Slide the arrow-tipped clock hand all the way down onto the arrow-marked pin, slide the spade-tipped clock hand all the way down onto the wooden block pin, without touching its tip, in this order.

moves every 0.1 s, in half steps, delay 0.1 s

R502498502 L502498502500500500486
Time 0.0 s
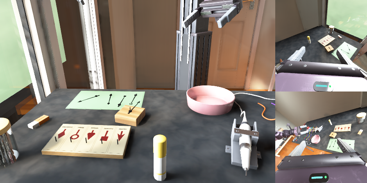C523 R462493471550540423415542467110e452472595 L544517413431542441438509578110e614460521

L496504500
L484512495502498498473
L471522490506494496500
L457532485508490495470
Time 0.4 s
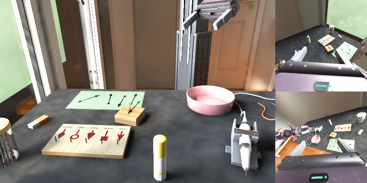C523 R462493471550540423415542467110e452472595 L541519412433544441437508577092e614462520

L443542480512486493500
L435550476517482491485
L429554475519480491500e452564461
L427556475521478489486e468558438
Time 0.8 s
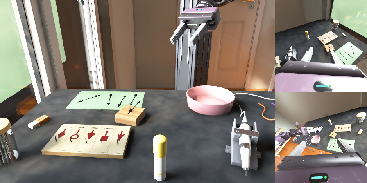C523 R462493471550540423415542467110e452472595 L528529407442554438429504570055e607473515

L429554475521476487500e477552416
L431554476523476487486e472548402
L431554476523478487500e461546393
L429556475521478487500e451540389
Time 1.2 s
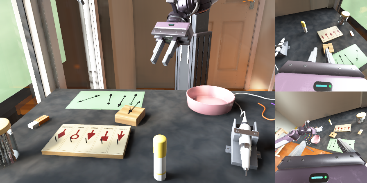C523 R462493471550540423415542467110e452472595 L511542401459569440418500557028e600485498

L431558478519480489500e443530388
L439558478519482491500e438518398
L451558481515484491500e435514426
L463558486510488493500
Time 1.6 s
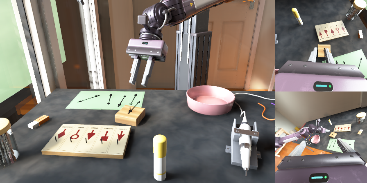C523 R462493471550540423415542467110e452472595 L496556395473580446410500544028e588492474

L474552494508492497500
L484546499
L492536499
L498528502
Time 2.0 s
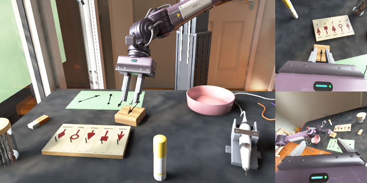C523 R462493471550540423415542467110e452472595 L491568394479583449408500539028e576494468

L498518502
L500510502
hold
hold
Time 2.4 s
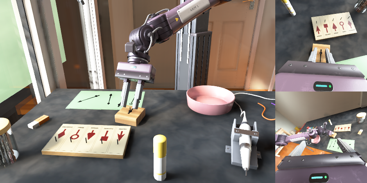C523 R462493471550540423415542467110e452472595 L490572394478583449408500539028e574494467

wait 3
L504498502
hold
hold
L502498500500500500492
hold
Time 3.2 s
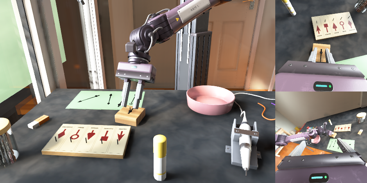C523 R462493471550540423415542467110e452472595 L491572394478583449408500539028e574494467

L500502502
L500504502
L502504502
L502504502
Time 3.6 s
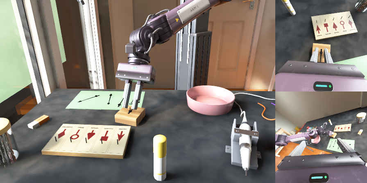C523 R462493471550540423415542467110e452472595 L491572394478583449408500539020e574494467

L500506502
L500504500
L502502500
L502502502
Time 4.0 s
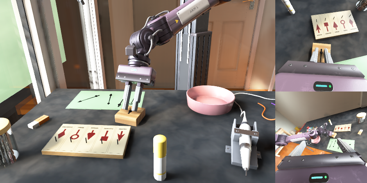C523 R462493471550540423415542467110e452472595 L491574394478583449408500539020e574494467

L502504502
L500504502
L502504502
L502508502
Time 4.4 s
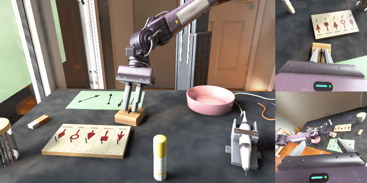C523 R462493471550540423415542467110e452472595 L491574394478583448408500539020e573494467

hold
L502500500
hold
L502500500500500500500
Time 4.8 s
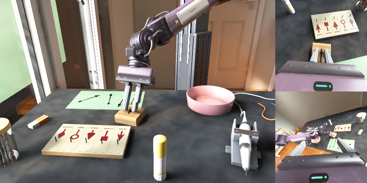C523 R462493471550540423415542467110e452472595 L491574394478583448408500539020e573494467

L502500502
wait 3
L500498502500500500489
hold
hold
L500500500
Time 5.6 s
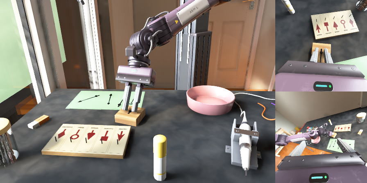C523 R462493471550540423415542467110e452472595 L490574394478583448408500539020e573494467

hold
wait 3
L502496502
L502492502
L502486500
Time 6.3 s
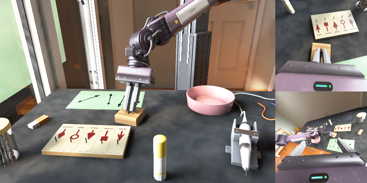C523 R462493471550540423415542467110e452472595 L490574394478583448408500539010e573494467

L502482500
L500480500
L500478500
L499474490
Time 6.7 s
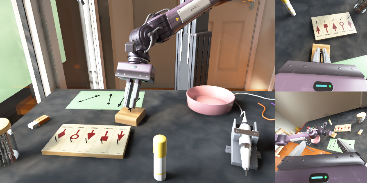C523 R462493471550540423415542467110e452472595 L490571394478583448408500539010e575494467

L496472474500502500500
L491476451500504500500
L487482429500506500500e464498470
L485490417500508500500e452494461
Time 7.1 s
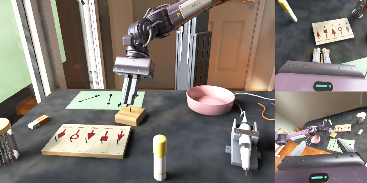C523 R462493471550540423415542467110e452472595 L489566387477583449409500541010e574494464

L483498415500510500500e449488453
L487504421500510500500e449484451
L490508433500508502500
L491516449
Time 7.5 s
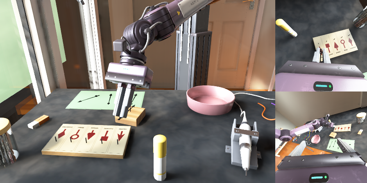C523 R462493471550540423415542467110e452472595 L485566368474583450412500547010e563491454

L494522466500502500500
L497522482
L500518494
L502512500
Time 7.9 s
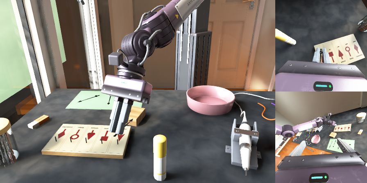C523 R462493471550540423415542467110e452472595 L484571359473583451413500549010e555488447

L500506502
hold
hold
hold
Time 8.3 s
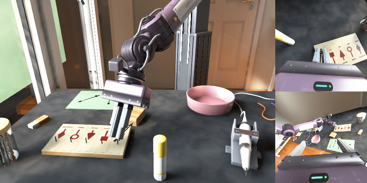C523 R462493471550540423415542467110e452472595 L484573359473583451413500549010e553487446

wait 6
L502496504
hold
hold
hold
hold
L500498504
L500500504
L502500504
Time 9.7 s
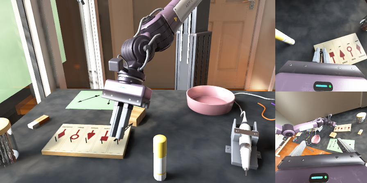C523 R462493471550540423415542467110e452472595 L484573359473583451413500549010e554487447

L502500502
L502502502
L502502502
hold
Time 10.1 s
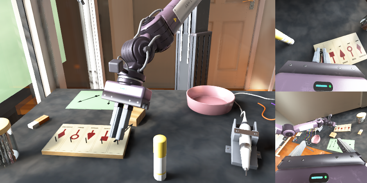C523 R462493471550540423415542467110e452472595 L484574359473583451413500549010e553487447

L500500504
L500502504
L502504502
L502506502
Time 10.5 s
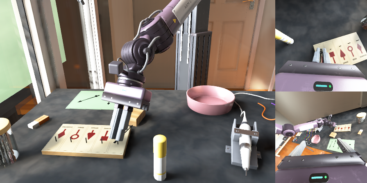C523 R462493471550540423415542467110e452472595 L483575360473583451413500549010e553487446

L502506502
L502506504
L502506502e491490487
L500504502
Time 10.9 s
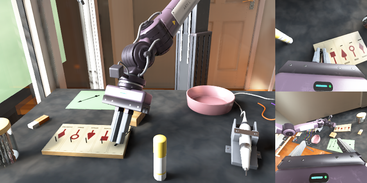C523 R462493471550540423415542467110e452472595 L484577360473583451413500549010e551486446

L502502502
L502502504
L502504504
L502506504
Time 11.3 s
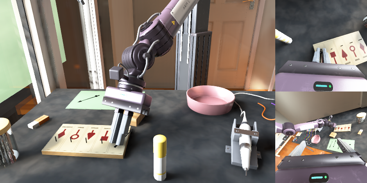C523 R462493471550540423415542467110e452472595 L483578359473583451413500549010e551485444

L502498502
hold
hold
hold
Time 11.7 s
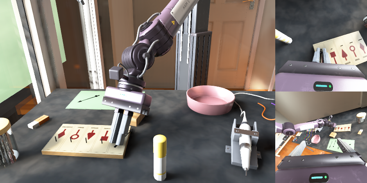C523 R462493471550540423415542467110e452472595 L483578359473583451413500549010e551485444

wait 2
L502498504
L502498504500500500509
hold
L502496504
hold
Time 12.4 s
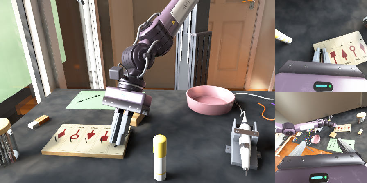C523 R462493471550540423415542467110e452472595 L483578359473583451413500549010e551486444

hold
hold
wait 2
L500484504
L499468508500500500503
